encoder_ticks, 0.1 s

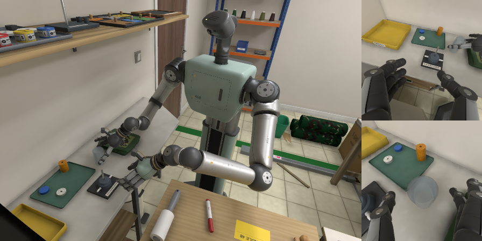R joints -16 36 -13 124 39 -68 113, 500 -417 71, 65 -40 -65, -53 -85 0, 118, tips 0 -68 148, 23 93 136, 0 68 148, -23 93 136. L joints 47 21 -48 102 -59 -29 158, 581 -99 188, 37 -70 -61, -89 -47 1, 66, tips 0 42 145, 23 -41 146, 0 -41 146, -23 -41 146. Torso joints 773. Base. Camera 937 374 827, -70 -46 -54, -58 82 6
1866,2454,1905,3464,2495,1279,3339,118,0,-68,148,23,93,136,0,68,148,-23,93,136,2586,2292,1503,3203,1375,1723,3845,66,0,42,145,23,-41,146,0,-41,146,-23,-41,146,773,0,0,2048

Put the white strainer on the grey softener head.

1866,2454,1905,3464,2495,1279,3339,126,0,-76,145,23,102,129,0,74,146,-23,102,129,2587,2292,1503,3203,1375,1723,3845,66,0,43,145,23,-41,147,0,-41,147,-23,-41,147,773,0,0,2048
